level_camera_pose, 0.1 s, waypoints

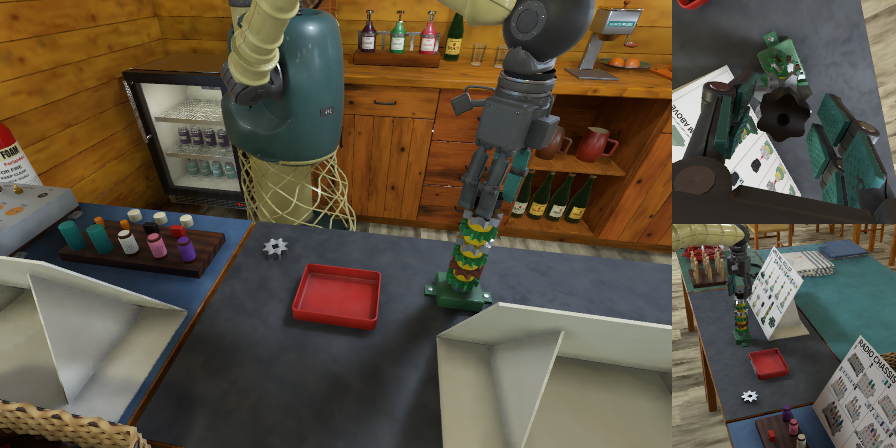R 235 271 439, 0 100 1, 77 -1 64, 56. Camera 500, 0 60 80, 100 0 0
R559568360500600501577499564056

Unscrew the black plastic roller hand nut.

R559568360499600500600501497056
